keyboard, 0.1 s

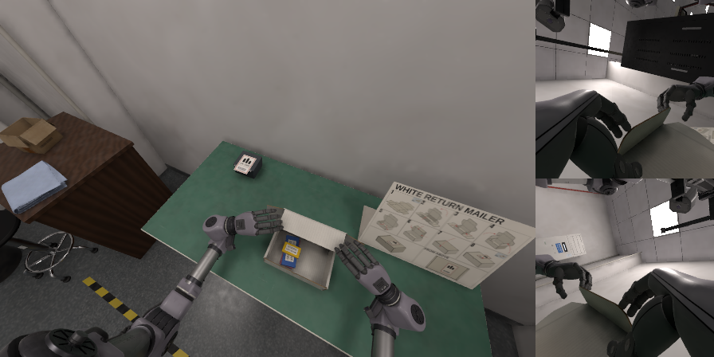R 238 596 141, -45 23 86, -51 -86 -4, 43, tips 15 18 124, 23 77 126, 5 75 125, -13 76 121, -34 76 109. L 28 597 230, 94 23 26, -32 86 40, 43, tips 15 -18 124, 23 -77 126, 5 -76 126, -13 -77 121, -34 -77 109. Base. Camera 1649, 0 81 58, 100 0 0

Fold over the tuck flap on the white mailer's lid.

R> d11 r2 s7 k3 q2 l2 x1 L> a12 r3 w3 k1 e2 j3 x1
